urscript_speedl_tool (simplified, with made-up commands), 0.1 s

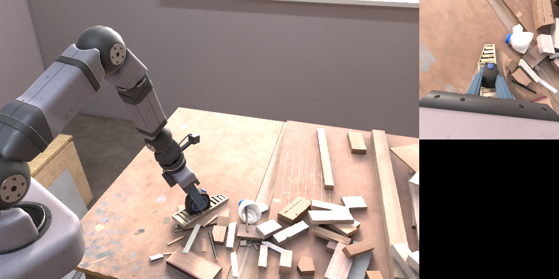R -52 783 912, 33 93 18, 49 0 -87, 32. Camera 832, -1 53 85, 100 2 0

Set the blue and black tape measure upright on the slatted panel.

speedl(in_tool([0.000, 0.000, 0.000, 0.00, 0.00, 0.00]), a=5)
rq_move(152)
